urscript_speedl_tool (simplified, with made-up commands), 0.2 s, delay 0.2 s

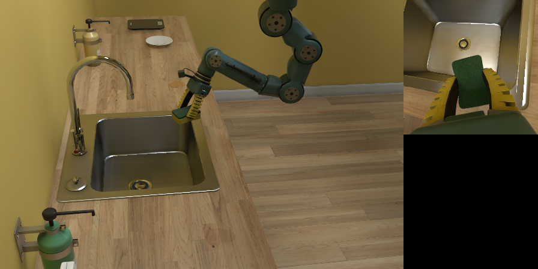R -40 833 1478, -41 88 -25, -51 0 86, 50. Base. Camera 1822, 1 53 85, 100 -2 0

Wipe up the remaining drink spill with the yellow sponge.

speedl(in_tool([-0.046, 0.232, -0.003, -0.24, 0.04, 0.42]), a=5)
rq_move(123)
set_base([0.000, 0.000, 0.00])
